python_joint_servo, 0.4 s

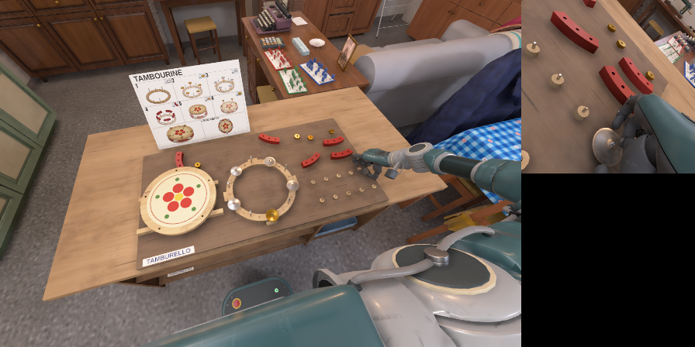R joints 39 82 -81 71 154 -26 -81, 428 -536 15, 1 1 -100, 94 34 2, 31, tips 16 15 108, 16 79 108, 7 44 74, -10 40 66, -21 39 60. Torso joints 772. Base. Camera 119 -25 680, 52 -14 -84, -27 -96 0
arm.servo_j([0.674, 1.433, -1.417, 1.234, 2.683, -0.449, -1.411])
arm.gripper.move(0.031)
arm.move_thumb(0.016, 0.015, 0.108)
arm.move_index(0.016, 0.079, 0.108)
arm.move_middle(0.007, 0.044, 0.074)
arm.move_ring(-0.010, 0.040, 0.066)
arm.move_little(-0.021, 0.039, 0.060)
torso.move(0.772)
base.move(0.000, 0.000, 0.000)

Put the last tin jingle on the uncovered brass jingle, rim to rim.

arm.servo_j([0.674, 1.434, -1.417, 1.235, 2.681, -0.448, -1.410])
arm.gripper.move(0.022)
arm.move_thumb(0.017, 0.021, 0.106)
arm.move_index(0.017, 0.072, 0.108)
arm.move_ring(-0.010, 0.040, 0.065)
